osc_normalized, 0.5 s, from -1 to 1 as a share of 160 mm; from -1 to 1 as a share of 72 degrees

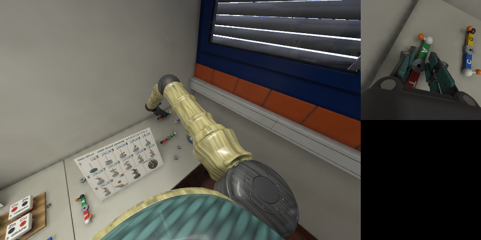R 927 -570 42, 7 -64 -77, -99 -11 -1, 33. Base. Head -42 43. Camera 113 -57 841, 54 -49 -68, -67 -74 0

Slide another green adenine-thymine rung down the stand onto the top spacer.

[-0.181, -0.029, 0.611, 0.000, 0.000, 0.000, 1.00, 0.000, 0.000, 0.000, 0.000, 0.000]
